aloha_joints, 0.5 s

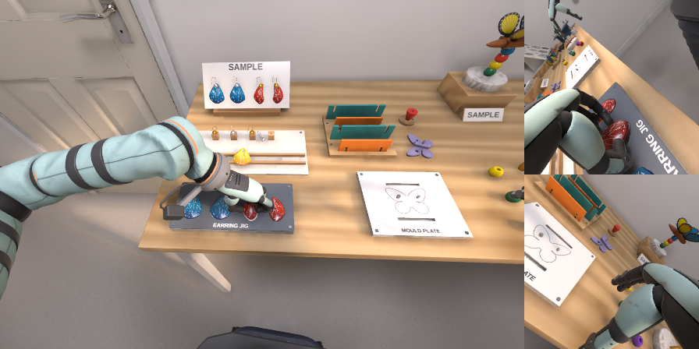R joints -16 86 41 136 95 -82 66, 418 -373 92, 0 0 -100, 100 0 0, 81, tips 13 -10 103, 18 89 104, 3 90 105. L joints 65 62 -47 129 103 -74 14, 414 81 25, 0 0 -100, -14 99 0, 13, tips 14 -21 90, 15 -56 92, 6 -37 56. Torso joints 131. Base. Head 9 38. Camera 223 12 425, 57 12 -81, 14 -99 -4
[1.135, 1.078, -0.815, 2.256, 1.805, -1.299, 0.250, 0.16, 0.014, -0.021, 0.090, 0.015, -0.056, 0.092, 0.006, -0.037, 0.056, -0.287, 1.497, 0.724, 2.370, 1.659, -1.432, 1.150, 1.00, 0.013, -0.010, 0.103, 0.018, 0.089, 0.104, 0.003, 0.090, 0.105, 0.131, 0.000, 0.000, 0.000, 0.151, 0.661]

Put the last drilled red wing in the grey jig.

[1.115, 1.070, -0.822, 2.248, 1.782, -1.289, 0.234, 0.12, 0.015, -0.023, 0.089, 0.015, -0.052, 0.090, 0.006, -0.037, 0.056, -0.287, 1.497, 0.724, 2.370, 1.658, -1.432, 1.150, 1.00, 0.013, -0.010, 0.103, 0.018, 0.089, 0.104, 0.003, 0.090, 0.105, 0.131, 0.000, 0.000, 0.000, 0.150, 0.661]
